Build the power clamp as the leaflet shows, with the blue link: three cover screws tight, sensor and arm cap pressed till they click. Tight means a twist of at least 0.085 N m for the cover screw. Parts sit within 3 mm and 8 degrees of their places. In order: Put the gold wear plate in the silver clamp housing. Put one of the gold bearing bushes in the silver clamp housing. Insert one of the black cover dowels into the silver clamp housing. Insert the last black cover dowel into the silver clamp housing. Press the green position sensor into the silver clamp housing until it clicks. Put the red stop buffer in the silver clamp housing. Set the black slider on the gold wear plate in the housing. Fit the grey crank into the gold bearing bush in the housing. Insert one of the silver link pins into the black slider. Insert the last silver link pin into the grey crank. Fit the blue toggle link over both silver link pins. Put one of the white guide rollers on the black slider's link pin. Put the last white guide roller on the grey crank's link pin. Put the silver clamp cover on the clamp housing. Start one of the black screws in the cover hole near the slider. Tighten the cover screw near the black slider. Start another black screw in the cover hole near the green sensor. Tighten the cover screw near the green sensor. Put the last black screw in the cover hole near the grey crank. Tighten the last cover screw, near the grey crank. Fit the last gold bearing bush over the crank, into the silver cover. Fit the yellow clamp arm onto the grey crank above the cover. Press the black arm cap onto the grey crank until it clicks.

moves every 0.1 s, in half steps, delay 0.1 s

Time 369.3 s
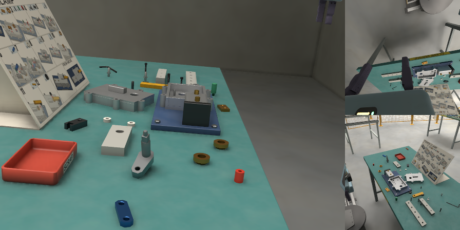C518 R615515538500600500495500400072e627442461

hold
R485502495500508500500
R461502486500520500500
R433506473500534500500
R413508463500544500500
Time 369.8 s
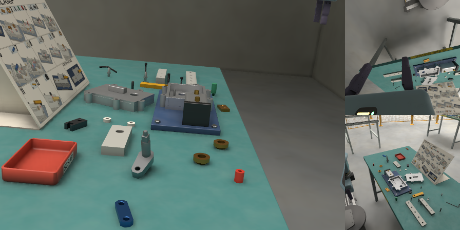C518 R610515536500600500485500401072e626442460

R401512459500550500500
R397514459500554500500
R399518460500554500500
R399522460500552500500
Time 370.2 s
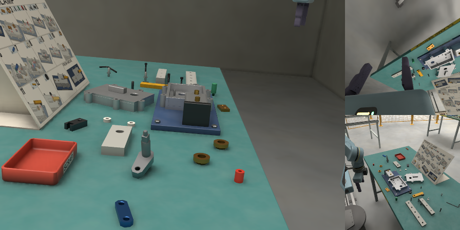C518 R588518527500600501449500414072e620442457

R399526460500552500500
R399530460500552500500
R402534460500552500500
R405540461500550500500
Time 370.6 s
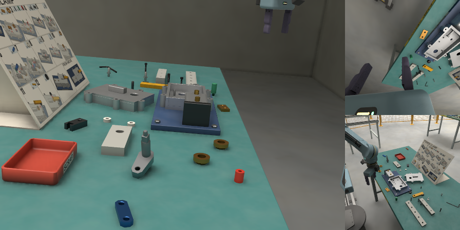C518 R566524519500600500420500440072e610444456

R408550462500548500500
R414558465500544500500
R427568471500538500500
R445574477500530500500
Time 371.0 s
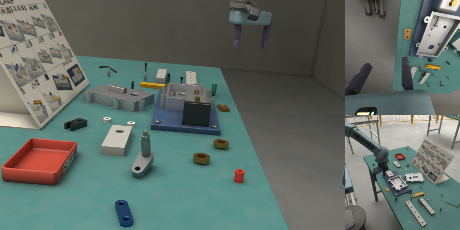C518 R549534512501600500405501468072e597449456

R466570485501520502500
R484554493
R496534498500502500500
hold
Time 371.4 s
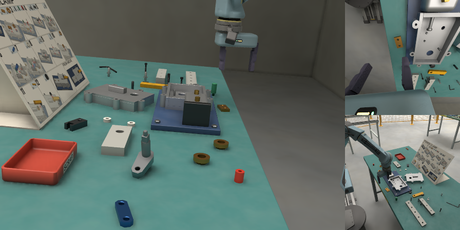C518 R540549508500600500401500483072e588454458

R500502500
hold
hold
R501516502
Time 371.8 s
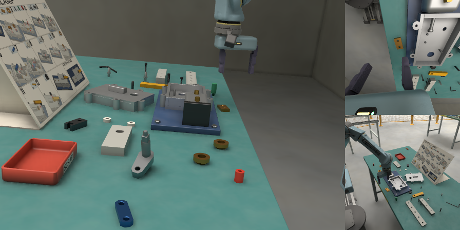C518 R540550508501600500401501483072e587455459

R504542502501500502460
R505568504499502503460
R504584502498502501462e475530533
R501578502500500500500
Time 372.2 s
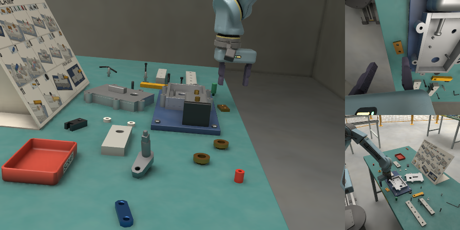C518 R541560509499600500401499484052e584458461

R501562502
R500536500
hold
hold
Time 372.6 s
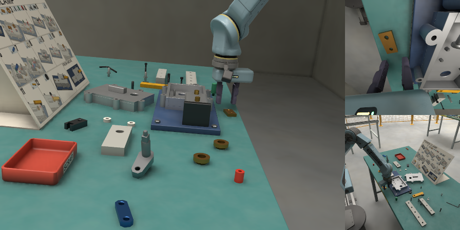C518 R541572509500600500401500484031e580464466

hold
hold
R505488488
R508480474500502500500
R512484461500504500500
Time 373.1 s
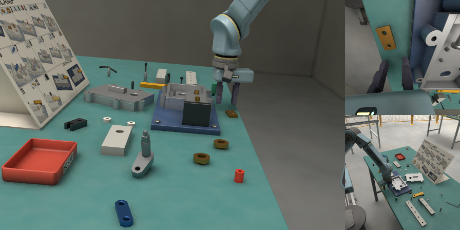C518 R541571508500600500401500484031e580463465

R513500455500504500500
R511510463
R508516479
R504512491
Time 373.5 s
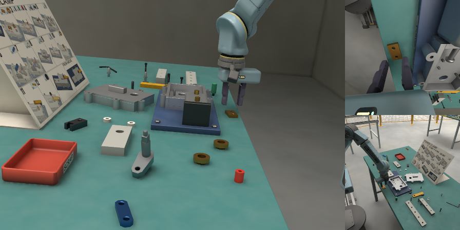C518 R544570500499600500401499486031e582459460

hold
hold
hold
R500510500
R500518500
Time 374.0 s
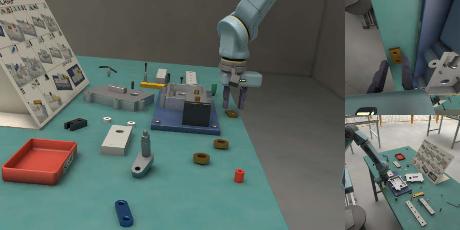C518 R544571498499600500401500486031e581459460

R500522500
R503518501
hold
hold
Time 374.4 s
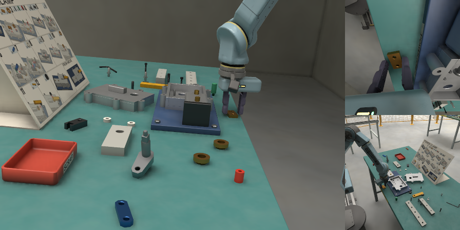C518 R545575498500600500401500486031e580461462

R500500500
R500500500500500500486
hold
hold
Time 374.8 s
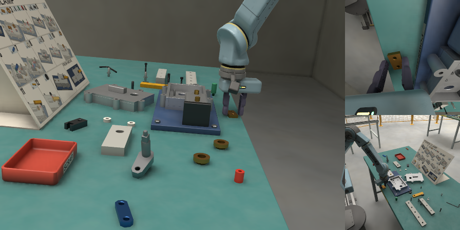C518 R545576498500600500401500486031e579461462

hold
hold
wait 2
R500500500500500500490
hold
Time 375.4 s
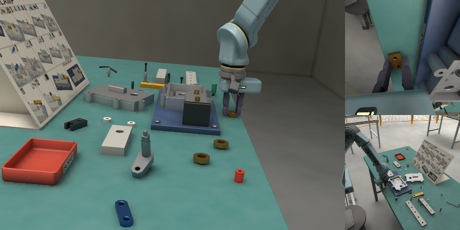C518 R545576498500600500401500486024e579461462

hold
hold
hold
R498474501500498500500
R497448499500490500500
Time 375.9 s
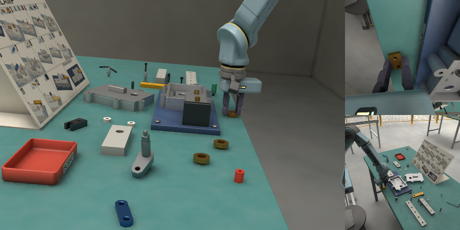C518 R545576498500600500401500486023e579461462

R492434495500464500500
R486436492500440500500
R483446491500426500500
R482460490500424500500
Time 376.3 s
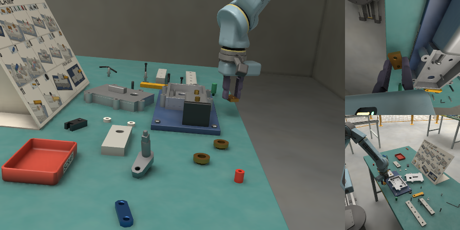C518 R543565498499600500405499468023e586455459

R480472491499422498500
R480476491500422500500
R482478490500422500500
R482480490500422500500
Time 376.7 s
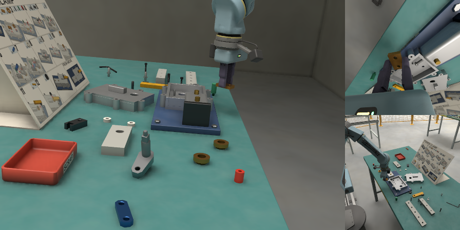C518 R539556495500600500445500417023e590453460

R480486491500424500500
R480488491500422500500
R482488490500424500500
R485490490500430500500
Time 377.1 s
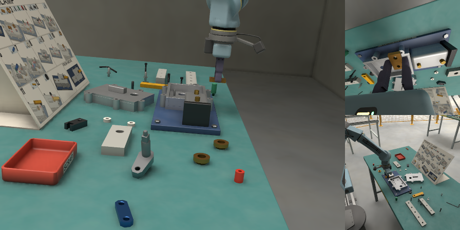C518 R535552493500600500500500400023e592453462

R487492494498442501500
R490494494498456501500
R495498496500476500500
R499500498500492500500
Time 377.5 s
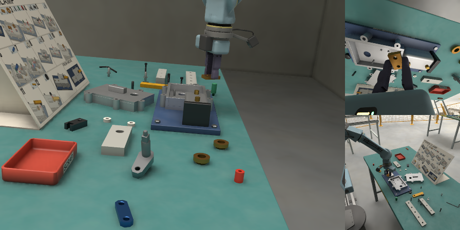C518 R532550492500600500543500410023e593454464

hold
hold
B500499500
B500492500
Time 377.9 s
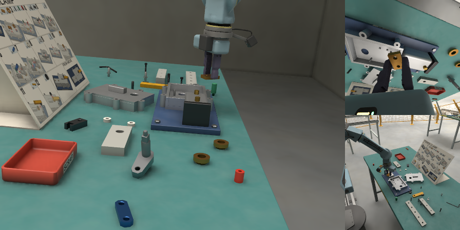C518 R532550492500600500547500412023e593454464

B500479500
B500465500
B501453500
B501446500
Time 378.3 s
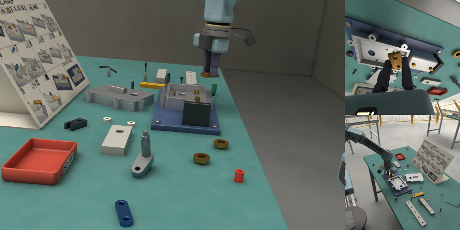C518 R532550499500600500547500412023e593454472

B500443500
B500446500
B501452500
B501462500
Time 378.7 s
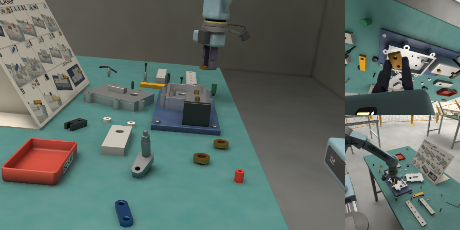C518 R533550524500600500547500412023e594454496

B500474500
B500489500
hold
hold
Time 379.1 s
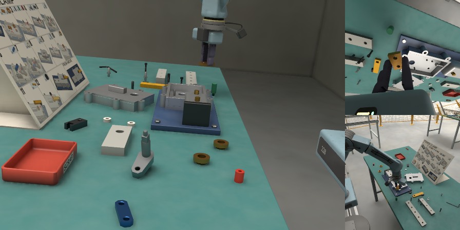C518 R533551536500600500547500411023e594454509

hold
hold
hold
R496500481500482500500
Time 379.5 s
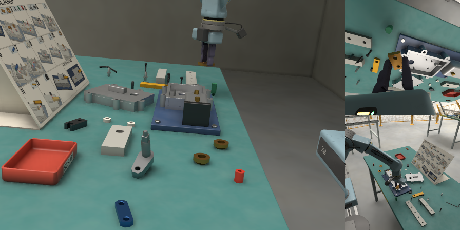C518 R533550535500600500547500412023e594454508

R490500459500460500500
R485504439500440500500
R481508430500430500500
R479514422500422500500
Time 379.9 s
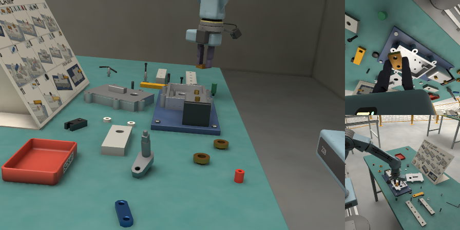C518 R531551526500600500573500432023e594454507

R479520422501422502500
R482534427500428500500
R486544436498438501500
R490546459498458501500
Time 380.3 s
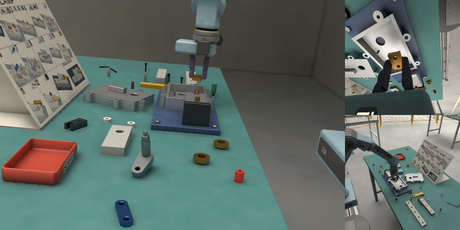C518 R527556511500600501597500476023e590455505

R495538480500478500500
R499522494
hold
hold
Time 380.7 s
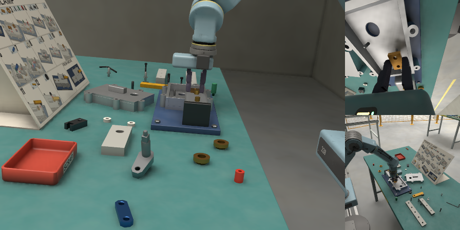C518 R525564505500600500600500496023e585458506

hold
R500500500
R501504502
R501510502
R501512502
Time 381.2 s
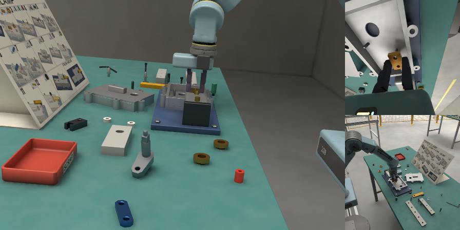C518 R526564505500600500600500496023e585459506

R501510502
R500510500
R500510500
R500508500
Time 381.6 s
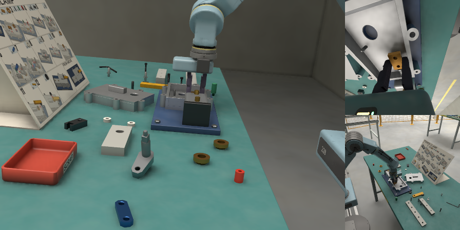C518 R526567506500600500600500496023e584460507

R500506500
R500506500
R500508500
R500508500
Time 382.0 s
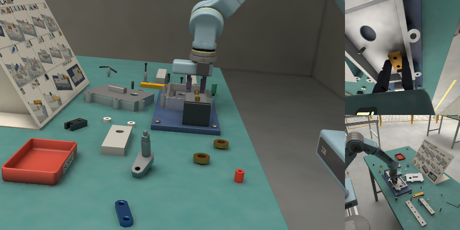C518 R526568506500600500600500496023e583460507

R501508502
R501504502
R501502502502500499500
hold
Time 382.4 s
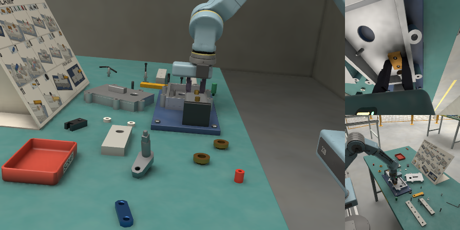C518 R526570506500600500600500496023e582461507

hold
R500500500500500500500
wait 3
R500500500500500500515
R500500500500500500504
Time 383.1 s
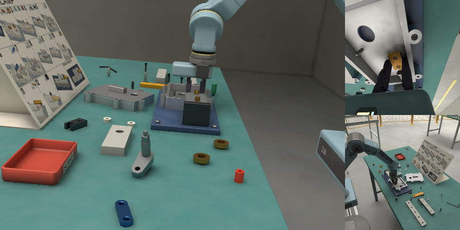C518 R526570506500600500600500496023e582461507

R500492500
R502470499
R503446489
R507430468500498500500
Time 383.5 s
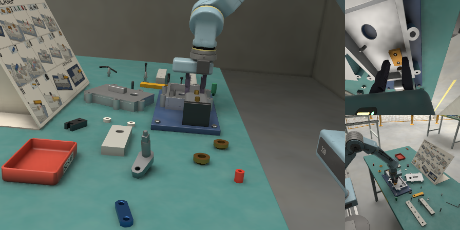C518 R526565505500600500600500496028e584460506

R512428446500496500512
R516440425500494500500
R516458414499492498500
R518476405499492498500
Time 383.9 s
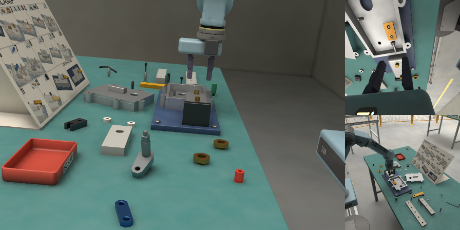C518 R529551492500600500600500500040e592452498

R519490403500494500500
R521500399500492500500
R521510399500492500500
R519520403500494500500
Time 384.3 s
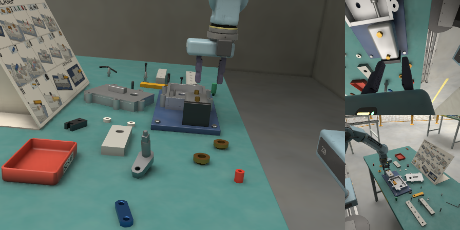C518 R533550471500600500600500506040e594448489

R518528405500494500500
R519540410500492500500
R517550418
R512560435498496501500
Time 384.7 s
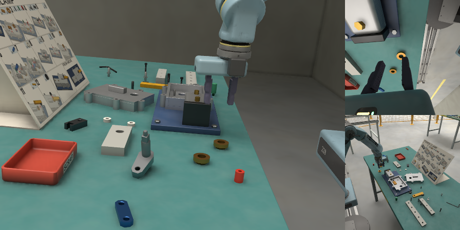C518 R537557451500600501599500511040e588449480

R509562453498496501500
R505552474
R503536489
hold
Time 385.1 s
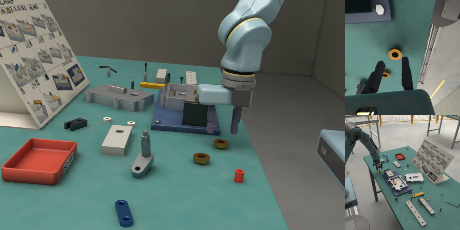C518 R538569442500600500599500512040e579455474

R500504500
hold
hold
R501510502
R500520504
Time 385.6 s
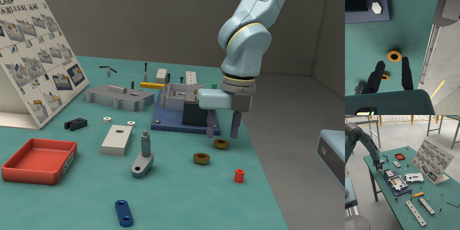C518 R538570442499600500599501512040e578456473

R498522504
R497516502
R497510499
R499504498500498500500
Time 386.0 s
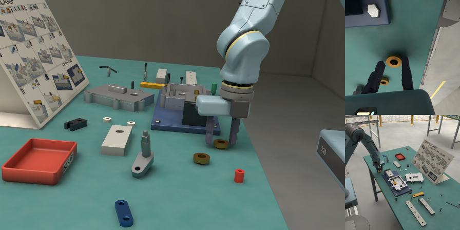C518 R538574443499600500599501512040e575458473

hold
R500500500500500500485
R500500500
hold
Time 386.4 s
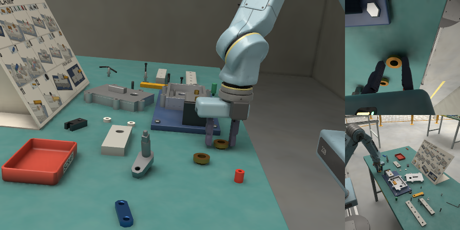C518 R538575442500600500599500513037e574458473

hold
hold
hold
R500500500500500500490
hold
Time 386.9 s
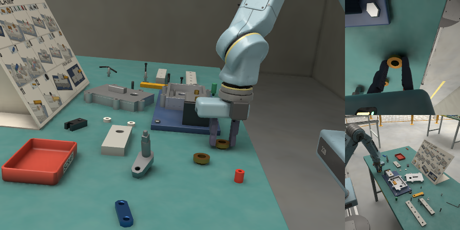C518 R538575442500600500599500513031e574458472

hold
hold
hold
R499474503
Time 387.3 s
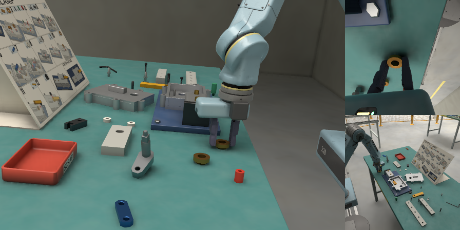C518 R538575442500600500599500513030e574458472

R499446505
R495424524500506500500
R490418541502512499500
R484424563499518498500
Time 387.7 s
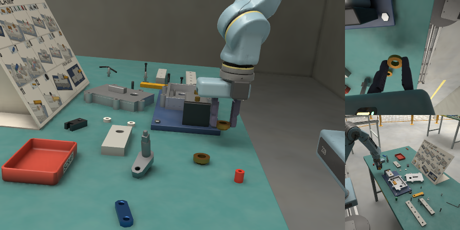C518 R537563446499600500600501510030e581453476

R480440579499520498500
R475456594500524500500
R474468597500526500500
R473480600500526500500
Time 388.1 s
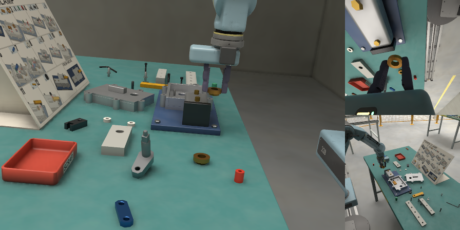C518 R533551463500600500600500493030e591448483

R474490601500526500500
R473498604500526500500
R474506601502526499500
R471514601502526499500
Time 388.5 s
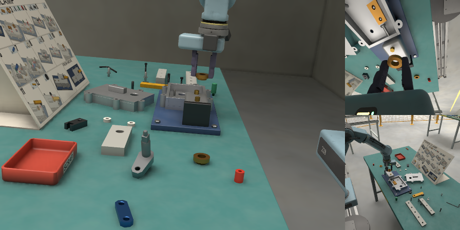C518 R527549485500600500597500474030e592449491

R473520600500526500500
R475530599500526500500
R476540593501524502500
R480550579501520502500
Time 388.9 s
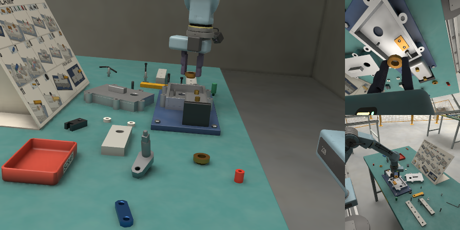C518 R522553504500600500591499458030e587455500

R485558565500518500500e468542544
R488556539500512500500
R493544520
R499524505
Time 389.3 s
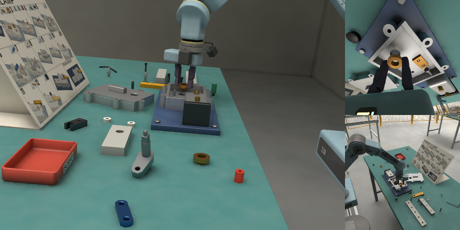C518 R518566519500600499584499446030e581463509

hold
hold
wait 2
R499502498
R499506498
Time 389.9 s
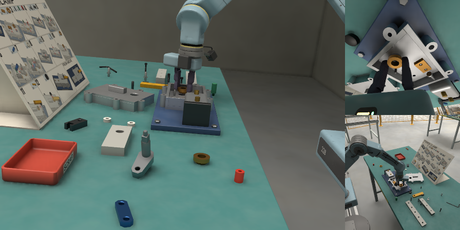C518 R518567519500600500584500446030e579464510

R500508500
R500506500
R500506500
R500506500
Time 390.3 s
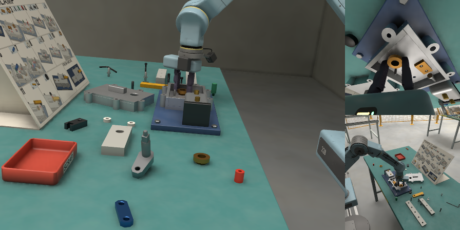C518 R518569519500600500584500446030e579465510

R500506500
R500504500
hold
hold
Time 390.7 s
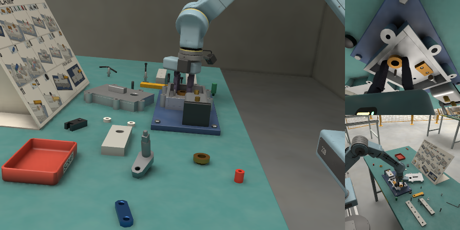C518 R518570519500600500584500446030e578466510

R500500500502500499514
R500500500502500499505
R500500500500500500500
hold
